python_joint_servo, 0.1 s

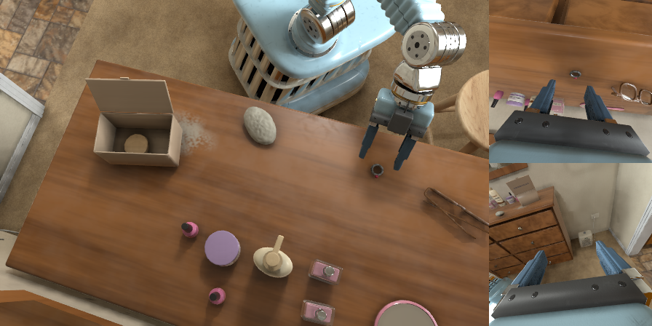R joints 8 -33 -11 113 38 67 107, 343 -279 939, 67 63 -40, 66 -75 -6, 94. L joints 99 -20 16 86 29 65 -47, 234 644 911, 47 41 -78, -65 76 1, 56. Torso joints 249. Camera 525 754 1679, -7 -28 -96, -88 46 -7
right.servo_j([0.140, -0.579, -0.196, 1.980, 0.665, 1.166, 1.873])
right.gripper.move(0.094)
left.servo_j([1.724, -0.345, 0.286, 1.493, 0.511, 1.133, -0.820])
left.gripper.move(0.056)
torso.move(0.249)

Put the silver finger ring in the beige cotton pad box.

left.servo_j([1.756, -0.339, 0.293, 1.506, 0.521, 1.127, -0.809])
